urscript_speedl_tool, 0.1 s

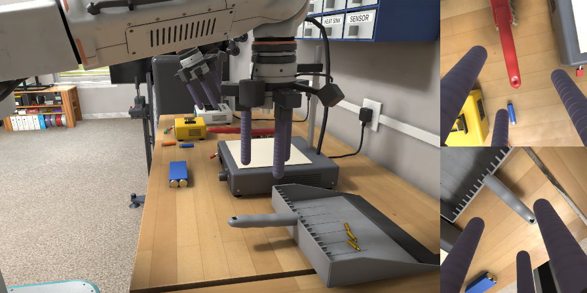R 78 193 458, 1 100 0, 18 0 -98, 63. L -25 196 951, 42 91 5, 14 -1 -99, 80. Camera 357, 0 34 94, 100 1 0

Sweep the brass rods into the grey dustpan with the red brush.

speedl(in_tool([0.002, 0.002, -0.013, 0.00, 0.00, 0.00]), a=5) # right
rq_move(117) # right
speedl(in_tool([0.004, -0.001, -0.016, 0.00, 0.00, 0.00]), a=5) # left
rq_move(79) # left
